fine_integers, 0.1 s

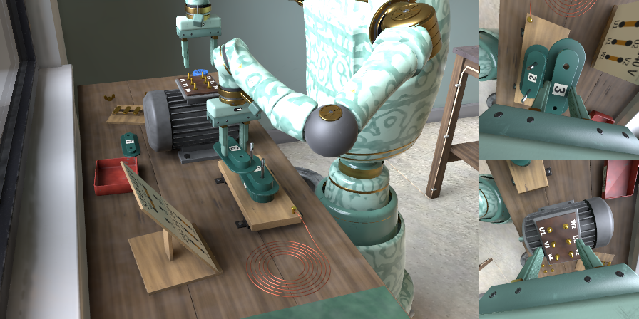R 423 -194 267, 0 1 -100, 100 1 0, 64. L 423 137 168, 0 0 -100, 99 10 0, 34. Base. Camera 704 1112 716, -25 -83 -49, -96 29 0
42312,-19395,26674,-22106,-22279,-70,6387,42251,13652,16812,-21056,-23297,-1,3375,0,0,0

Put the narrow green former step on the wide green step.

43360,-24084,25923,-22162,-22301,-22,6387,42448,10997,17165,-22075,-22379,126,2355,0,-13,-1
